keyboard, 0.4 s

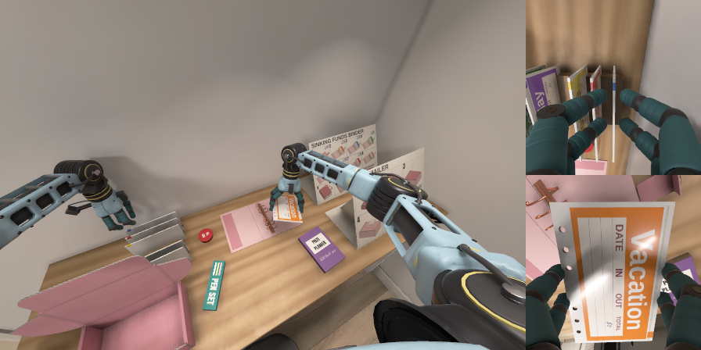R 93 564 428, -6 96 -26, 100 5 -5, 100, tips 19 -58 131, 19 59 133, -19 58 133, -19 -58 132. L -466 522 332, 1 100 -1, -49 1 87, 13, tips 19 15 131, 19 -15 131, -19 -15 131, -19 15 131. Base. Camera 1483, 0 68 73, 100 0 0

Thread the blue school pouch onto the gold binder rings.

R> d14 r4 w40 i9 q13 j1 x15 L> f5
